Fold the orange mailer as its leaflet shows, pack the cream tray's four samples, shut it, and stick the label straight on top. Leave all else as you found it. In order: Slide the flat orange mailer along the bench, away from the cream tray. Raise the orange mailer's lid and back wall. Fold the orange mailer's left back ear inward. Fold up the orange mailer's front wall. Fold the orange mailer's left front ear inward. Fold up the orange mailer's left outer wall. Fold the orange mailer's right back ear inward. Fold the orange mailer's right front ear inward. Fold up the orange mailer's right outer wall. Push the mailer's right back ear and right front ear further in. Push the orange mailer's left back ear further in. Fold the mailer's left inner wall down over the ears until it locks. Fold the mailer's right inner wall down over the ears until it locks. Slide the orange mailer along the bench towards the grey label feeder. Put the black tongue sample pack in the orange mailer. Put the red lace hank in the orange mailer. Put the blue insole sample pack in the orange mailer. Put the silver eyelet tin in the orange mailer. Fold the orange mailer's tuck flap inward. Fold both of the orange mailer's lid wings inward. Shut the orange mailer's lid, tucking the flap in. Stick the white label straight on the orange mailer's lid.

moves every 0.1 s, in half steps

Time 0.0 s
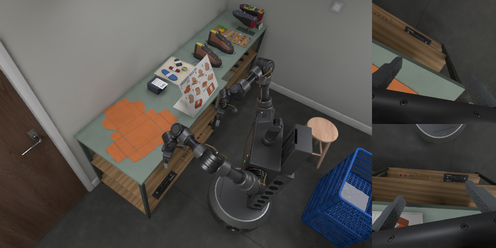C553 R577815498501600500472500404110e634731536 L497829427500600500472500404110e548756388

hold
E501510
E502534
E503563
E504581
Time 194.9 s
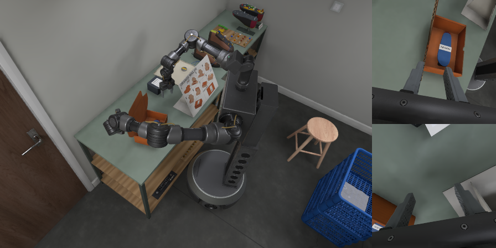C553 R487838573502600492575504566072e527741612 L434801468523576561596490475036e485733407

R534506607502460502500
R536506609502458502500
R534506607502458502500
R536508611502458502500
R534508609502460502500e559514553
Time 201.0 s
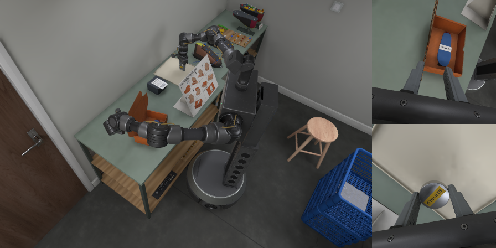C553 R514845656500600501453499588051e568751644 L434801468523576561596490475036e485733407

R466486389500494500500e477486491
R465486387498492500500e471486488
R465486385498492500500e461490482
R465486387500494500500e452492476
R465486387500494500500e449492474
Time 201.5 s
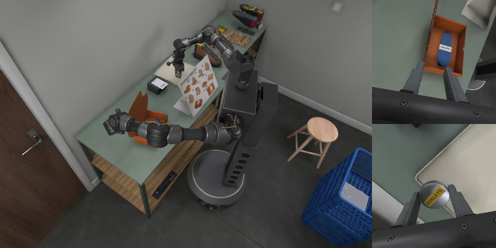C553 R505842628500600501448499585051e560748641 L434801468523576561596490475036e485733407

R465488385498492500500e444492469
R465488387498492500500e441494464
R463488387500494500500e436492459
R465488385500494500500e432494451
R465488385500494500500e431492445
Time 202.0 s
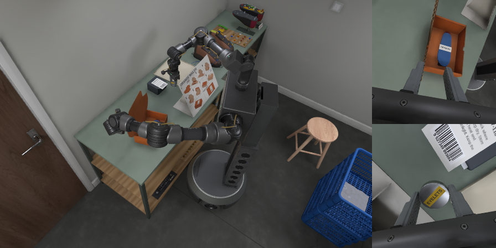C553 R496839599500600501443499582051e545746631 L434801468523576561596491475036e485733407

R465490387500494500500e429480436
R465490387498492500500e429476427
R466490389498492500500
R465490385498494500500
R465492387500494500500
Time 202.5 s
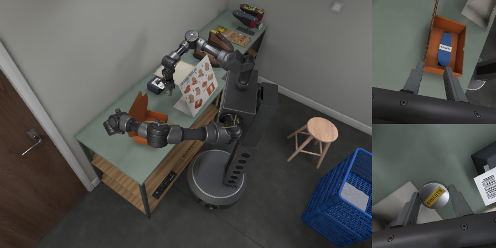C553 R488837571500600500439500579051e528743613 L434801468523576561596491475036e485733407

R467492384500494500500
R465494385500492500500
R465494385500492500500e449496398
R465494387500494500500e456480391
R465492387500494500500e464478391
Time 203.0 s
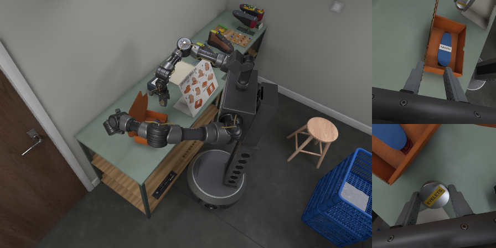C553 R479835543501600501434500575051e514742589 L434801468523576561596491475036e485733407

R465492387498494502500e470488390
R467492384498492502500e474504391
R465494387500492500500e480504381
R468498388500494500500e487514382
R469508394500494500500e494516380
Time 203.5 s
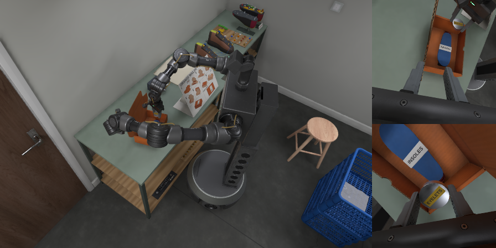C553 R471834518501600500430500572051e508742560 L434801468523576561596491475036e485733407

R476530419e498534406
R485556450e499552437
R493574479e499566467
R497578495e500560480
R498568502
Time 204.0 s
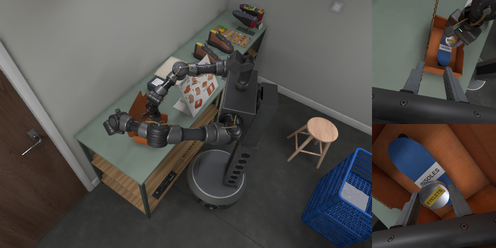C553 R468848505501600500429500570051e508754544 L434801468523576561596490475036e485733407

R500552502500498502500
R502528500
hold
hold
hold
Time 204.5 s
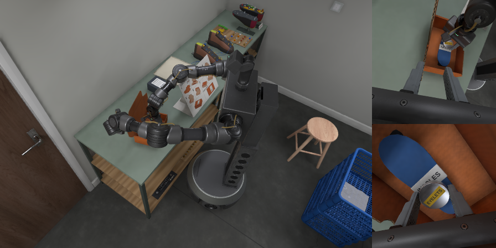C553 R468855506500600500428500570051e509759543 L434801468523576561596491475036e485733407

hold
R500498500500500500516
L498500500
L497500503
R500496500 L497500503
R500472500
R500442502 L498500502
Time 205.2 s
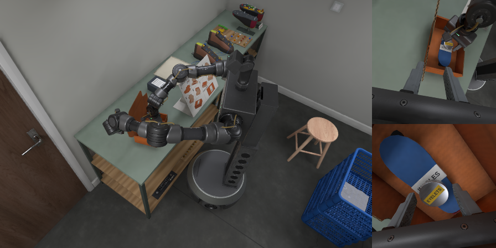C553 R468853505500600500428500570067e509757544 L434801468523576561596490475036e484733408

R499414506497498503500 L497498503
R499404513493496506460 L497498503
R495404526486490511460 L497498503
R494412536479484515460 L497500503
R493422542473480518460 L497500503
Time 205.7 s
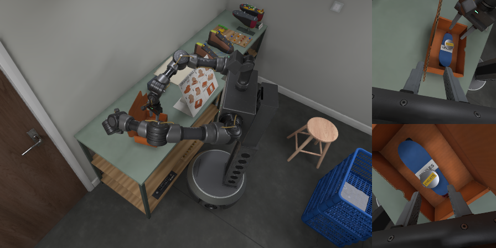C553 R467831510493599492424500565041e508742560 L433801468523576561596491475036e484733410

R493428544472480520460 L497500503
R493432544472480520500 L497500503
R493432544474480520500
R493432542474480520500 L498500500
R490434541472480520500 L498498502
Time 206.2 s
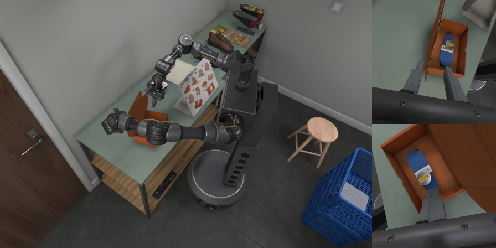C553 R465813521479592467414499551000e516735591 L432801469523576561596491475036e484734411

R483438543472480520500 L497498503
R473444545472480520500
R462452541474480520500 L498500500
R451458539474480520500 L498500500
R445462539472480520500
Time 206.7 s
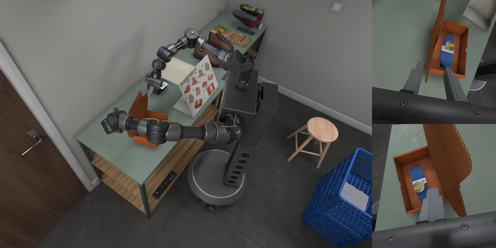C553 R458800531472577442407493536000e526738610 L431801469523576561596491475036e483734412

R441466539472482520500 L498500500
R437468538473482518500
R433470533477484517500 L498500502
R438480517484490512500 L498500500
R449494501
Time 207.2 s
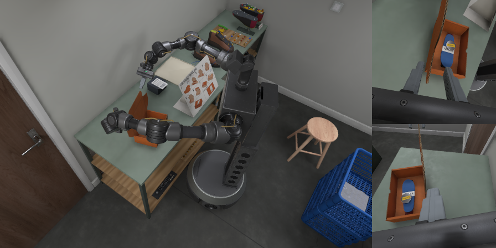C553 R442792540472559424404485525000e525744610 L431801470523576561596491475036e483734413

R470500494
L500500500
R500498500
hold
hold
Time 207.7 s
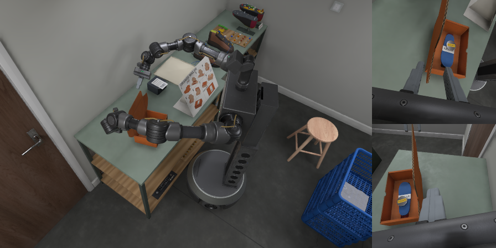C553 R438792539471558424404485525000e523744607 L431801470523576561596491475036e483734413

hold
R493500469 L508520517
R486502437500500502500 L516544537500500502494
R478504407 L522566555
R473506395 L520572555500500502478
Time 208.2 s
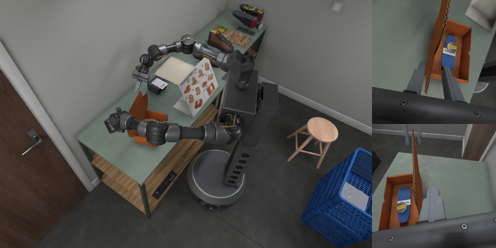C553 R436793529471558424404484525000e519745600 L433808476522576561596491475030e482738413

R471506387 L520566553500500500500
R473506387 L518554545500500500484
R474504389 L512532528
R475502393 L509516512
R475506403
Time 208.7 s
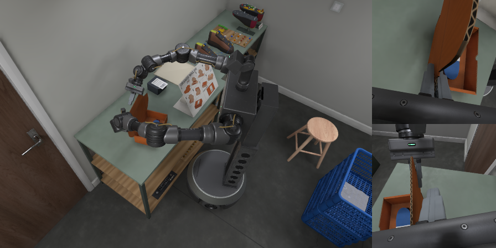C553 R430794503471558424404484524000e510747577 L436817483521576561597493476003e481745415

R475506422
R483506450 L507516513
R494506471 L507516513
R517498482
R542490485 L506516511
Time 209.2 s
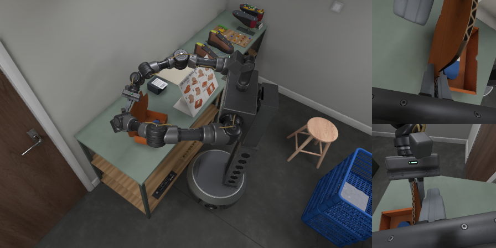C553 R428794487472559424404485524000e508747565 L436817483521577561597493476002e481744415

R561490489
R572500491
R570524493
R563546499
R549566510
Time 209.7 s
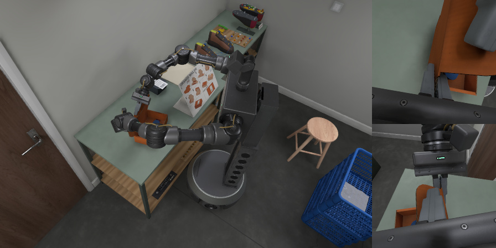C553 R443796484469558424405483525000e511750580 L436817483520576561597495475003e482744414

R533576519
R511572524
R499558523502498498500
R491536516
R496518509
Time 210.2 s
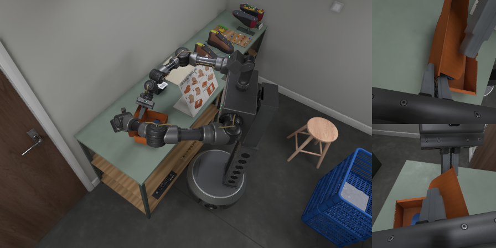C553 R447809487471557424404484524000e512758584 L436817484521576561597493475003e481745415

R500484498
R498452492
R486430503
R479430527
R484452567
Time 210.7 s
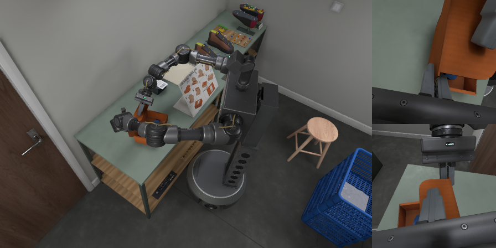C553 R446798488471558424404484524000e512750584 L436817484521576561597493475003e481745415

R495472599 L506516509
R501486618
R506490620502500498532
R507500619507500492500
R511510616515500486500
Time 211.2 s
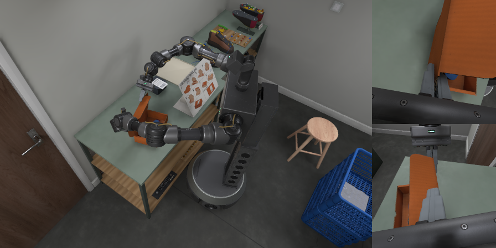C553 R446793514472560425404485524000e520746601 L436817484521576561597493475002e481745415

R514522610522500479500
R515528605527500476500
R517532605529502473500
R516530603531502473500
R517530597529502473500
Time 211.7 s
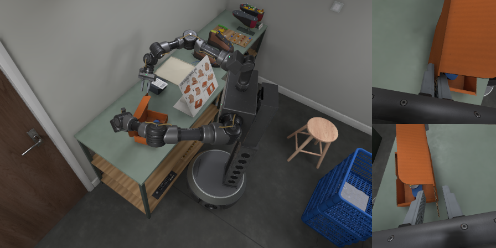C553 R450799541485579441403499524032e522736603 L436817484521576561597493475002e481745415

R512526585525500476500
R509520561519500482500
R505512540512500489500
R502506520507500494500
hold
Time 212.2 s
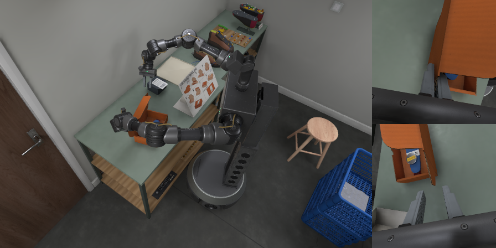C553 R453803554496588453403509525032e520731597 L436817484521576561597493475002e481745415

hold
hold
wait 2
R497504503
hold
hold
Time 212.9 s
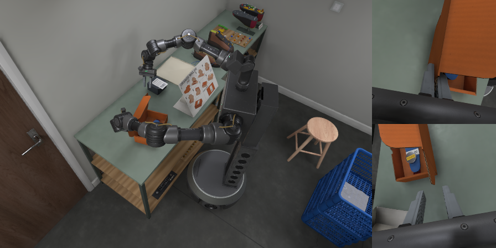C553 R453803554496588453403509525032e520731597 L436817484521576561597493475002e481745415

hold
R500520490506500501494 L506516509499500496516
R499538478514500499500
R501552465520500498500
R500552463522502499500 L497500495498498500500
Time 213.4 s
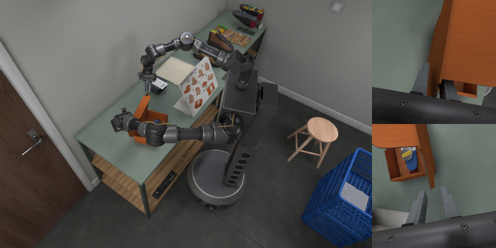C553 R453811550497592462404507526026e518732592 L436820486523576560596491475018e481746416

R505542466518500500500 L495494477491500504500
R505530474512500499474 L493492460481502508500
R502516489506500501500 L489490451472504510500
L488490445468504511500
L486488446466504512500
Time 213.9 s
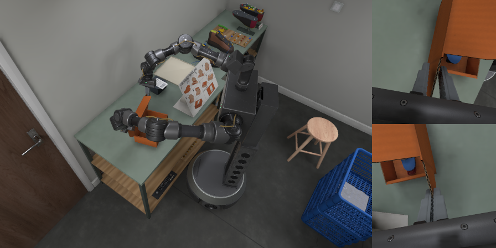C553 R453816545496595469404505526002e515734587 L434817474518588544596494474018e482738418

L486490446468504511500
L486490456473504510500
L491494467481502506500
hold
L499500496
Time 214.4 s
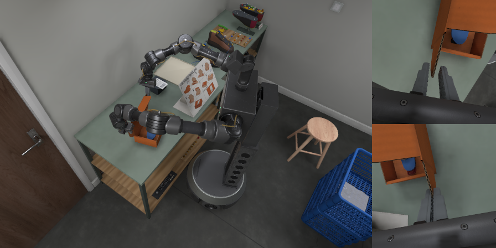C553 R453816545497595469404505526002e515734587 L432816466513595529596495474018e483731423

L500500500
L500500500500500500481
hold
hold
hold
L500500500
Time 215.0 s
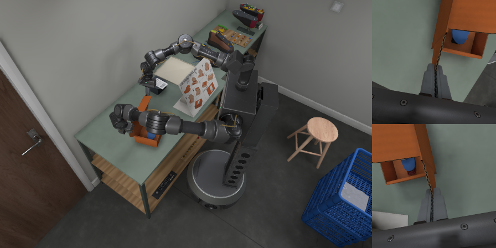C553 R453816545497595469404505526002e515734587 L432816466513595529596495474002e483730422

hold
R504502501502510500500 L504500499500492500500e499506488
R510502500502524500500 L510500498498476500500
R516502497502536500500 L516500499498464500500
R517502494502540500500 L520500498498460500500
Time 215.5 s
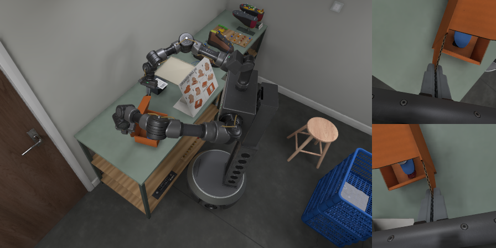C553 R455816545491595471409505542002e516734590 L434816466507595529599496491002e483731416

R517502494502540500500 L520500500498460498500
R515502493502540500500 L519500502500460498500
R514502491502542498500 L519500502500460498500
R514500491502542498500 L519498504500460498500
R512500489502542500500 L518498506500460498500
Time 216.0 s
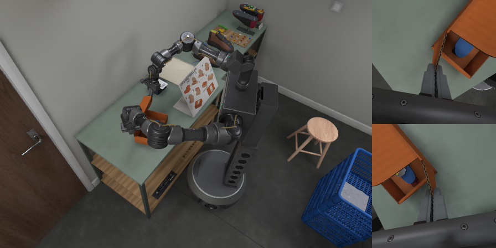C553 R459816542483596477429504570002e518736595 L439815466496596528597497525002e485732406

R512500489504540499500 L518498506500460498500
R512500487504540499500 L518498506500460498500
R511500485504540499500e495494485 L518498508500460498500
R511502483502540500500e491494479 L516500509498460498500
R509500484502540498500 L517498511498458498500
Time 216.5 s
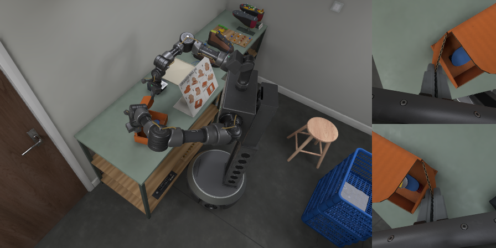C553 R461816539476596485458503590002e517735594 L442815468486596524583498556002e486732402

R509500484502540498500 L515498511498458498500
R506500482504540499500 L515500513500460498500
R506502482504540499500 L513500514500460498500
R504500481504540499500 L513498514498460498500
R504500481502540500500e488484454 L511498514498460498500
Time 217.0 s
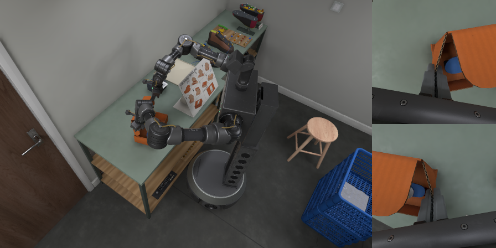C553 R462816534474596496491502600002e515735586 L446815471479596516558499581002e485732406

R502502481502540500500e491472449 L512500516498460500500
R500502482502540500500e492470444 L510500516500460500500
R498502482504540499500e492478442 L508498517500460498500
R498500482503540497500e493478438 L506498517500460498500
R496502482502540500500e493484440 L506500519498458498500e496488546
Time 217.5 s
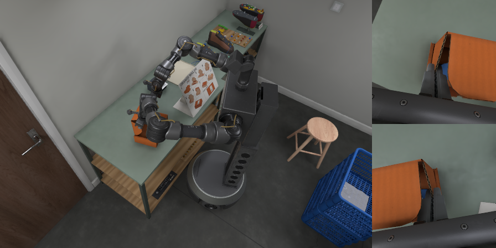C553 R462816530475597507526500597002e513729573 L448815475475597507527500596002e484732414

R503504485503532505500 L509502512501466506500e501482531
R514510489506516517500 L517508502506482517500e504484501
R525514491508504527500 L525514494507496525500
R528518490508500529500e499496486 L529516492508500529500
R528518490508500529500e499488469 L529516492508500527500
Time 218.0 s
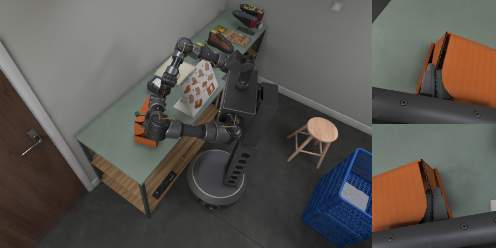C553 R465818527461591514536501593002e512727568 L452818476459591507516499599002e484730415

R527520492508500527500e498492462 L527518492508500527500
R521518493506500519500e497500466 L521514495506500519500
R512512497504500509500 L512508499
hold
hold
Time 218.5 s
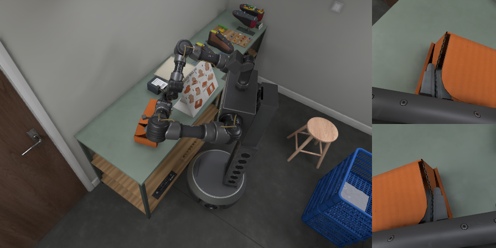C553 R469821526448583517536503593002e512726562 L456820475445583511516498599002e483733415

hold
R514514497502500510508 L512512497504502507508
R523526493504500520500 L523524495508502517500
R529534492507498523500 L529532492509500521500
R527538490505500521500e495526429 L527534492509500521500
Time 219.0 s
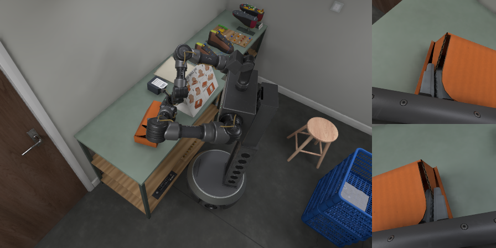C553 R473825526436574520535505594003e511730555 L459825473435575515517495598003e482737417

R523536493504500518500e498522427 L521532495506500519500e492528541
R517530494503500512508e502518436 L518526496505502513508e493518542
R511520495501500504500e501512467 L510516500503502505500
Re500506490
hold
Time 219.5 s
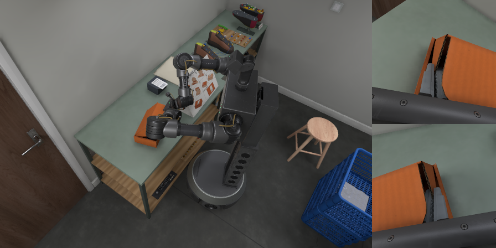C553 R476829525429567522534506594003e511733542 L462829473429568518518494598003e481741424

L502500502500500500500
R502506500
hold
hold
R502506500497500497515 L500500500
hold
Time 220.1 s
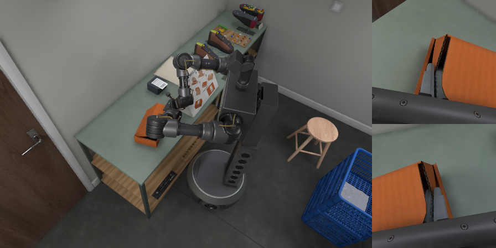C553 R476829525429567521534506594003e511733542 L462829473429568518518494598003e481741425

hold
hold
hold
hold
R512506497
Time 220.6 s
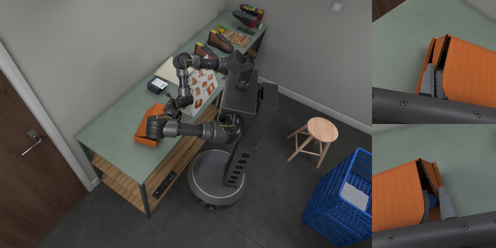C553 R476830525430568521534506594018e511733543 L462829473429568518518494598003e481741424

R536516494498500498500
R550520512489496494500
R546512551476492491500
R529496569466498487522
R517480551466510483500e513460645
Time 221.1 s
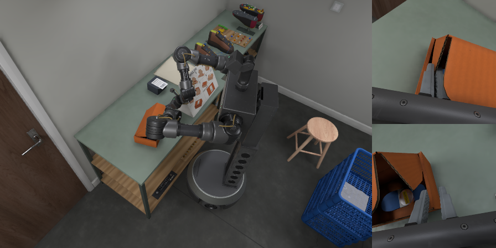C553 R485832533434575508534520592027e510733558 L462829473429568517518494598003e481741424

R508466517471520480500e521452598
R505460495475524477500
R504460489475524477500
R503462495475524477500
R504462499475526477500
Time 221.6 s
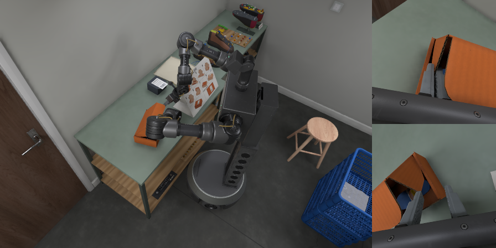C553 R486822533451587501556530577040e515723578 L462829473429568517518494598003e481741424

R505460497474526475500 L503500503
R505460493475526477500
R504460491475524477500
R503460493475524477500
R505460495475524477500
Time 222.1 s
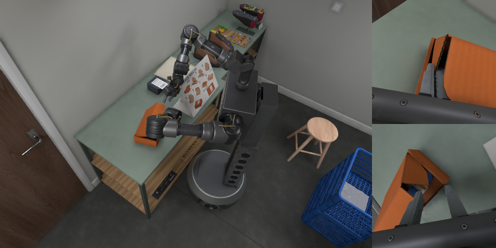C553 R487812531468594490577532556040e521718590 L462829473429568517518494598003e481741425

R503462493476526476500
R502462491476526476500
R497468484478526476522
R489476478480526474500
R479486470482528473500e489508486
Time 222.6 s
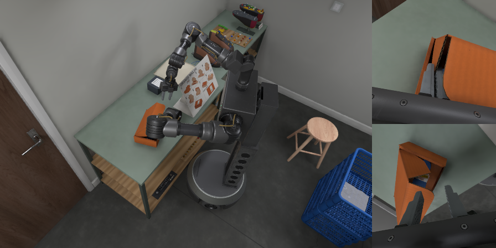C553 R486804527485596477593522531046e524718596 L462829473429568517518494598003e481741425

R472496463486530472500
R469502460488530474500
R469504460488530472500
R469504460488530472500
R469504460488528472500
